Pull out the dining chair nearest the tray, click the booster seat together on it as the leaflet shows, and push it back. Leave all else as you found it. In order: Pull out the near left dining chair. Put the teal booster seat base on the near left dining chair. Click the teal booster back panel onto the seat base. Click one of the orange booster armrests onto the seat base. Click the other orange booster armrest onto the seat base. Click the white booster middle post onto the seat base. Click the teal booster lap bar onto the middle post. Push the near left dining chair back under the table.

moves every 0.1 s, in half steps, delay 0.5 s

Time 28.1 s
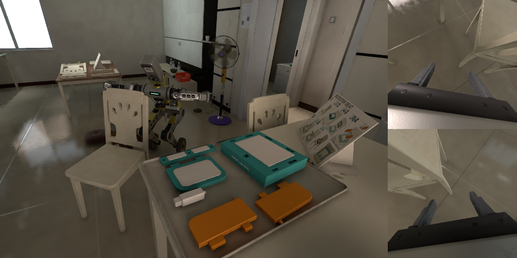C527 R320665657486587454404500529080e290630743 L457666613485587453405499530080e532631665

hold
hold
hold
R497502499
hold
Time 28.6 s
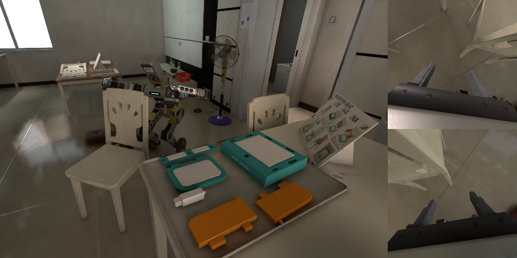C527 R326654659489592464404500529080e291622736 L457654619489593464404500529080e528625660

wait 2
R500498500
R500492500 L500494500
R500486500e500484500 L500486500e501486502
R500478500e500474500 L500478500e501476502
R500472500e500468500 L500472500e501470502
R500468500e500464500 L500468500e501466502
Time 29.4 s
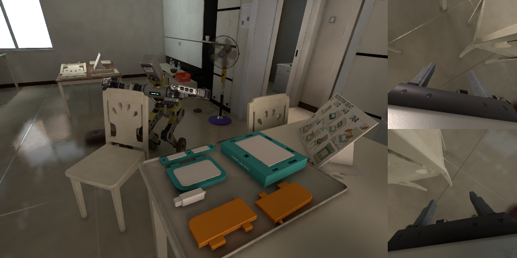C527 R325654659489592464404500529080e291622736 L457654619489593464404500529080e528625660

R500460500e500460500 L500458500e500460500
R500454500e501458497 L500454500e500458500
R500450500e501458497 L500452500e497458499
R500456500e501460497 L501456502e499462498
R500460500e499460498 L501458502e500460500
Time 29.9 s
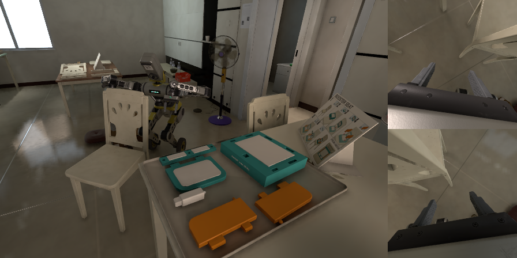C527 R325649659489592464404500529080e292617736 L457649619489593464404500529080e528620660

R500458500e500456500 L500458500e500458500
R500456500e500456500 L500458500e500458500
R500458500e500458500 L500458500e500458500
R500458500e500458500 L500458500e500458500
R500460500e500458500 L500460500e500458500
